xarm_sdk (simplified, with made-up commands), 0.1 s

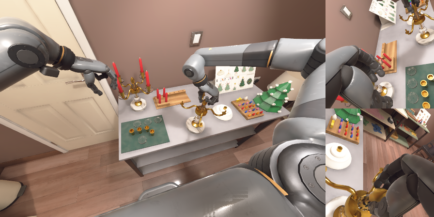R 456 -356 263, -1 -1 -100, -48 -88 1, 26, tips 17 25 123, 25 68 124, 6 67 124, -13 40 66. L 509 102 410, 2 -1 -100, -48 88 -1, 39, tips 17 -19 124, 26 -75 125, 6 -75 125, -13 -40 67. Base. Head -16 50. Camera 125 -21 689, 62 -18 -77, -27 -96 0
right.set_servo_cartesian([455.8, -356.1, 262.5, 179.3, 0.1, -28.5])
right.set_gripper_position(230)
right.move_thumb(17.2, 25.3, 123.4)
right.move_index(25.4, 68.1, 124.3)
right.move_middle(5.6, 67.3, 123.9)
right.move_ring(-13.1, 39.9, 66.4)
left.set_servo_cartesian([509.2, 102.2, 410.0, -179.2, 0.6, -151.2])
left.set_gripper_position(349)
left.move_thumb(17.3, -18.8, 123.7)
left.move_index(26.1, -74.6, 124.7)
left.move_middle(5.6, -74.7, 124.9)
left.move_ring(-13.1, -40.3, 66.6)
base.move(0.0, 0.0, 0.0)
head.move(-15.8, 50.0)

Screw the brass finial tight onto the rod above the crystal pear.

right.set_servo_cartesian([455.8, -356.7, 263.1, 179.3, -0.4, -2.2])
right.set_gripper_position(231)
right.move_thumb(17.2, 25.1, 123.4)
right.move_index(25.2, 68.0, 124.3)
right.move_middle(5.6, 66.7, 123.9)
right.move_ring(-13.3, 40.1, 66.0)
left.set_servo_cartesian([508.7, 102.0, 410.1, -179.1, 0.6, -151.2])
left.set_gripper_position(350)
left.move_thumb(17.3, -18.9, 123.7)
left.move_index(26.2, -74.7, 124.7)
left.move_middle(5.6, -74.8, 124.9)
left.move_ring(-13.2, -40.5, 66.6)
head.move(-15.9, 50.0)
